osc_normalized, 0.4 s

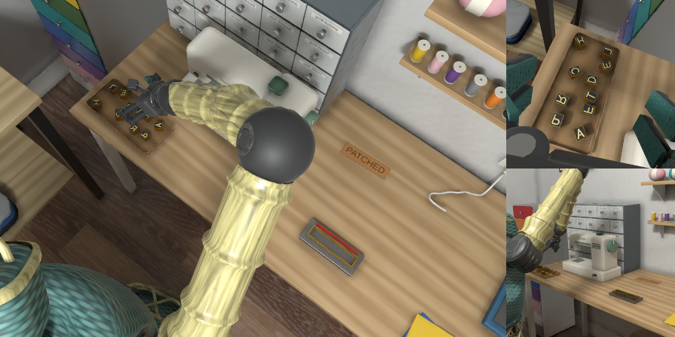R 647 233 163, 10 67 -73, 99 -14 1, 112. Camera 176 -281 1286, 36 11 -93, 44 -90 6

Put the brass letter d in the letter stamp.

[0.046, 0.121, -0.175, 0.001, 0.000, -0.014, -0.28]
